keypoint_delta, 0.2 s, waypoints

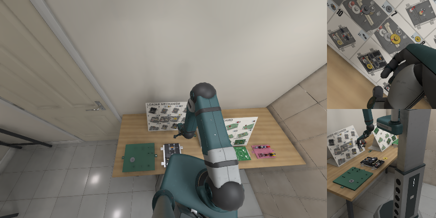R 137 911 368, -3 100 -6, -8 6 99, 10, tips 18 29 106, 18 65 108, 6 44 74. Base. Head 20 56. Camera 1004, 0 83 55, 100 0 0

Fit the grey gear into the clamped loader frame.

R474528478507502519502499509t500500501i500500501m500500499 B500500500
